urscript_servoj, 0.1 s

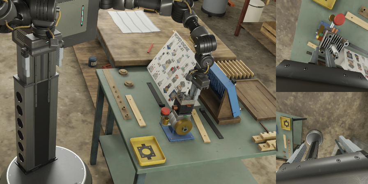R joints -29 146 45 98 -82 46 137, 477 -352 1391, 0 0 -100, 0 -100 0, 110. L joints 96 39 -114 68 -72 12 15, 605 417 1048, 0 0 -100, -96 26 0, 21. Torso joints 890. Base. Camera 1392 -956 2086, -52 63 -57, 69 71 15
servoj([-0.5020, 2.5540, 0.7871, 1.7025, -1.4370, 0.8096, 2.3889]) # right
rq_move(0) # right
servoj([1.6740, 0.6793, -1.9935, 1.1891, -1.2608, 0.2065, 0.2587]) # left
rq_move(207) # left
set_torso([0.890])
set_base([0.000, 0.000, 0.0000])

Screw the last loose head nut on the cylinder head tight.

servoj([-0.5106, 2.5428, 0.7935, 1.7209, -1.4265, 0.7950, 2.4083]) # right
servoj([1.6534, 0.6823, -1.9743, 1.1870, -1.2617, 0.1875, 0.8045]) # left
set_torso([0.896])
set_base([0.000, 0.000, 0.0002])
